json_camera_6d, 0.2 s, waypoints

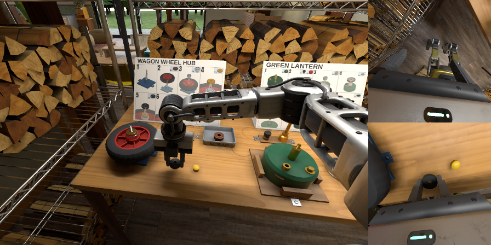R -30 133 530, 0 80 61, 99 7 -9, 35. L -293 117 115, 0 80 60, 91 -24 32, 110. Base. Head -24 37. Camera 473, 0 -80 -60
{"right": {"position": [-0.030, 0.133, 0.530], "rotation": [0.109, -0.601, 0.792, 0.994, 0.068, -0.085], "gripper": 0.035}, "left": {"position": [-0.293, 0.117, 0.115], "rotation": [-0.405, -0.551, 0.730, 0.914, -0.244, 0.323], "gripper": 0.110}, "base": [0.000, 0.000, 0.000], "head": [-0.417, 0.647]}

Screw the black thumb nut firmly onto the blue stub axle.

{"right": {"position": [-0.036, 0.090, 0.502], "rotation": [0.013, -0.605, 0.796, 1.000, 0.010, -0.009], "gripper": 0.025}, "left": {"position": [-0.293, 0.117, 0.115], "rotation": [-0.405, -0.551, 0.730, 0.914, -0.244, 0.323], "gripper": 0.110}, "base": [0.000, 0.000, 0.000], "head": [-0.416, 0.647]}
